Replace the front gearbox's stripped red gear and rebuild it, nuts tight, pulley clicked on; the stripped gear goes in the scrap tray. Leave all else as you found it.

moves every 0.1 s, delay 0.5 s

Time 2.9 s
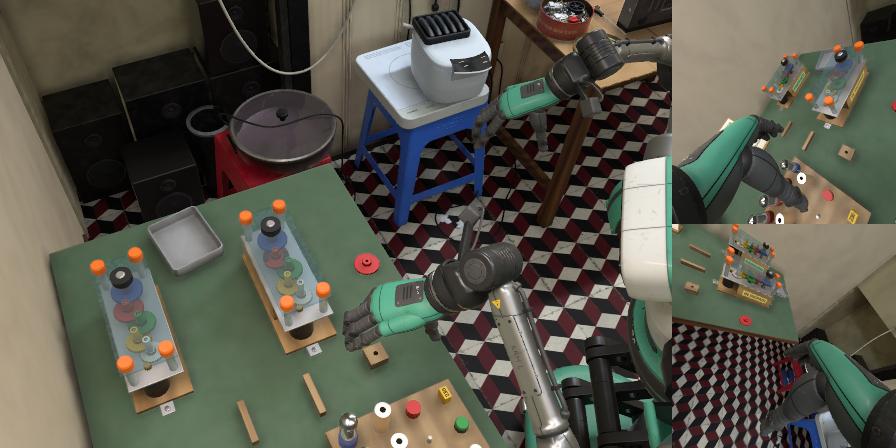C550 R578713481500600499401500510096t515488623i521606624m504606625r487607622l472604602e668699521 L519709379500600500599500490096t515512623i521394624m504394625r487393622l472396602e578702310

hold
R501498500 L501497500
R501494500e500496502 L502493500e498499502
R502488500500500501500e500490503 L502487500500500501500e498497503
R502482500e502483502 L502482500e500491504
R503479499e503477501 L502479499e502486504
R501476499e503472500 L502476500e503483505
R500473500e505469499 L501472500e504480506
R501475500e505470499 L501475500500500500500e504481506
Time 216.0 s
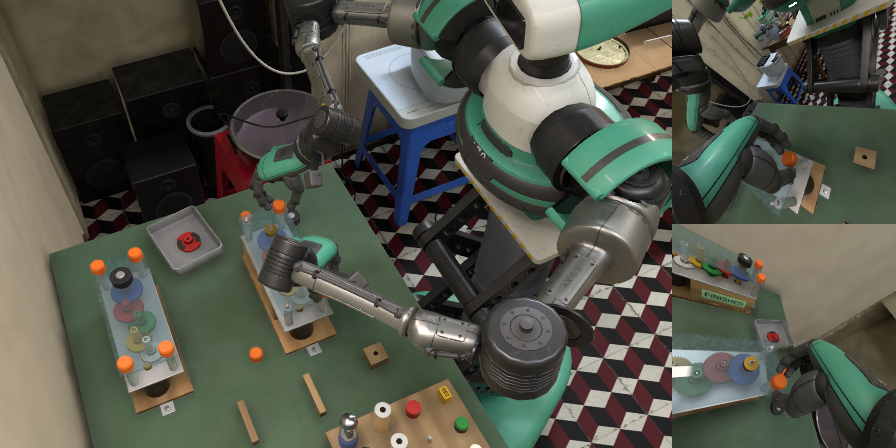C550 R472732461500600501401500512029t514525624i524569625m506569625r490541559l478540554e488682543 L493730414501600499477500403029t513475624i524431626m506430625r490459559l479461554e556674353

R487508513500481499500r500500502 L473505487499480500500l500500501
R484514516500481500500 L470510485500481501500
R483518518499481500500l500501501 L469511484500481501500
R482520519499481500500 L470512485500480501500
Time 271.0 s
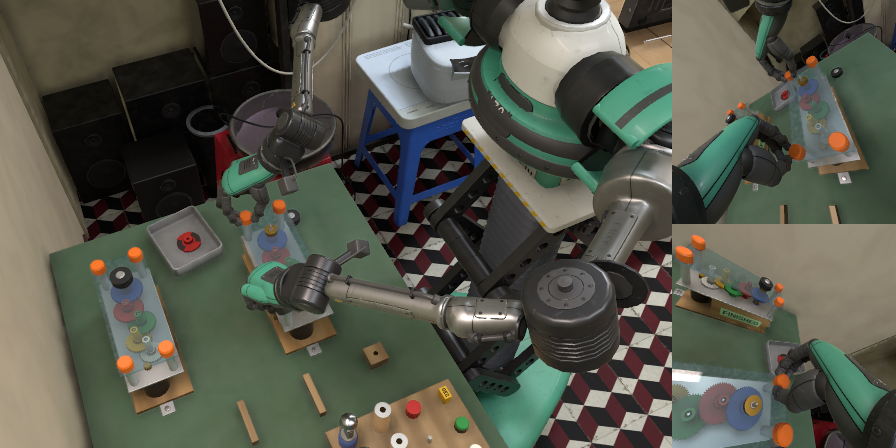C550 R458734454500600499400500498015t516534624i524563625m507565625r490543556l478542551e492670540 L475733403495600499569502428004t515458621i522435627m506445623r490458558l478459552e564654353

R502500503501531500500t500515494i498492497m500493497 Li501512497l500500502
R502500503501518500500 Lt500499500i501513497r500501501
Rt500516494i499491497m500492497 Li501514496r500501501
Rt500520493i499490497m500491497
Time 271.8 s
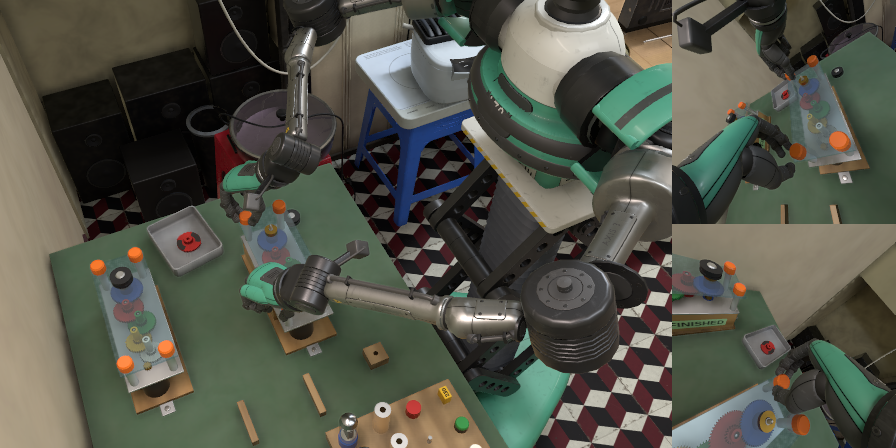C550 R458734454499600500412500548015t516533624i524562625m506564625r490543556l478542551e490674527 L475733403495600498569502428016t515468624i524435627m506439625r490460565l478460559e564654353

R503500503t500499500i500502500m500502500 Li498517494
R503500503500491500500t499498500i500502500m500502500
R503500502500472500500t499498500i500503500m500503500e502489524 Li498517494
R503500502500454500500m500501500 Li498518493
R504500503500445500500t498498500
R504500502500442501500t497498500e513483546
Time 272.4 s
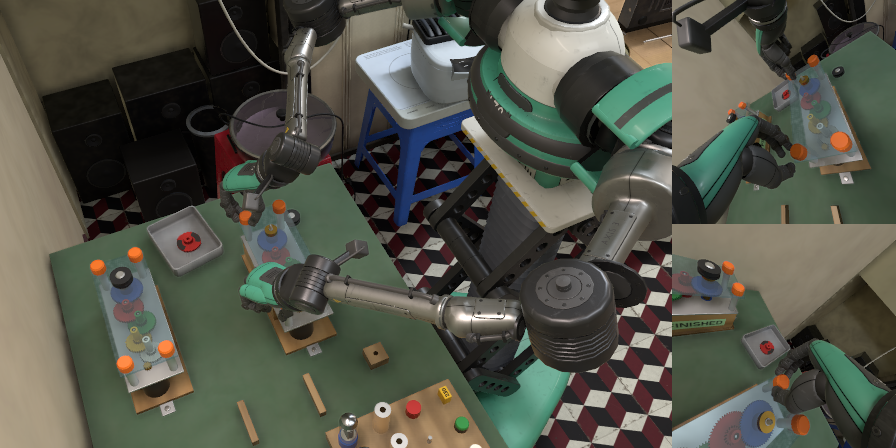C550 R458734454500600500412500547017t517531624i524563625m506565625r490543556l478542551e490674527 L474733403495600498569502428015t515468625i524436626m506439625r490460566l478460559e563654353

R504500501500440501500e513481539
R504500501500443500500t497498500
R503499502500450500500 Li499512495
R503499501499456500500t496496501i499499500r500498505l500498504e503486509
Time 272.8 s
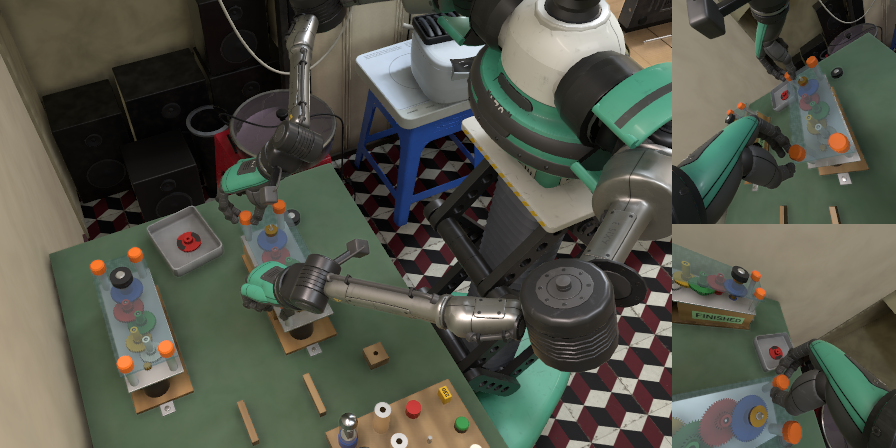C550 R458734454501600500400501505022t518530624i524566625m506567625r490543556l478542551e492669540 L475732404495600499569502428013t515468625i524440625m506439625r490460566l478460559e563654353

R504499500498470501500t499502501m500496501r500497510l501497509
R505499499498486501500i500496499 Li498511496
Rt500504500m500495500
R505500500499500500500t500508498i500491498m500496498l500500501
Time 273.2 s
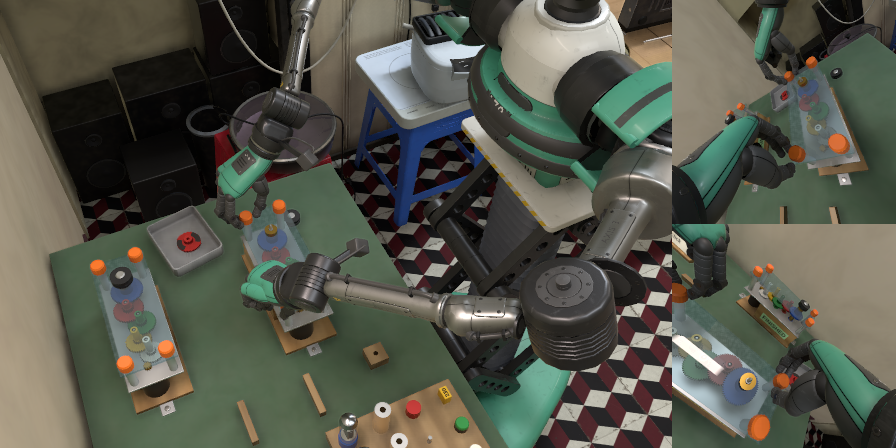C550 R458734455501600501426502433023t517529623i524569626m506567625r490543556l478542551e496663552 L475733404496600499569502427013t515468625i524441625m506439625r490460566l478460559e563654353

R505501500500510500500t501513496i500488498m500494497r500501498l500501498 Li498511496
R505500500500522500500t502513495i499492498m499493496r500500497l500500497
R505500500499532500500t502514496i499494499m499490497r500500497 Li498510497
R504499499499536500500i499494498m499489496r500500497l500500498
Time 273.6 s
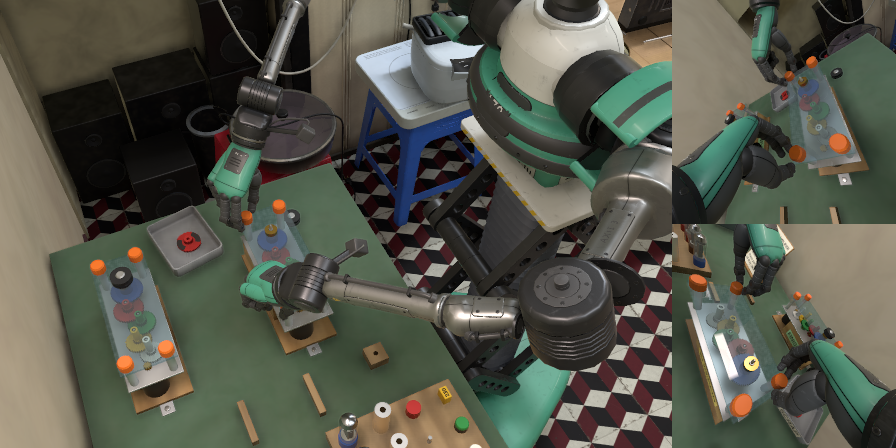C550 R457734455500600501452501412025t515529625i523573626m506564626r490540565l479539559e496660553 L475733404496600499569502427013t515468625i525441625m506439625r490460566l478460559e563654353

R503499499499528500500t502514495l501501498e495505490
Rt502516495i499493498m500489496r500501498 Li498510496
R503499500500503500500t502518494i499492498m500488496l500501498
Rr499501498
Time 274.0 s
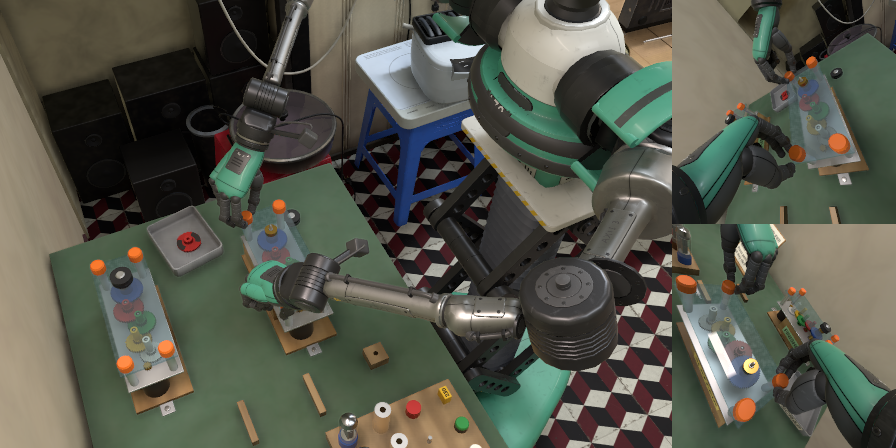C550 R457734455500600501435501424016t515533623i523564625m506564625r490540563l479539557e496662552 L475733404496600499569502427013t515468625i525441625m506439625r490460566l478460559e563654353

Rt502520493i499491497m500487495l500501498
R503500500500510500500r500501498 Li499509497
R503500500500524500500t502522492i499490497m500486494
R503500500500533500500t503523491r500501498l500500499
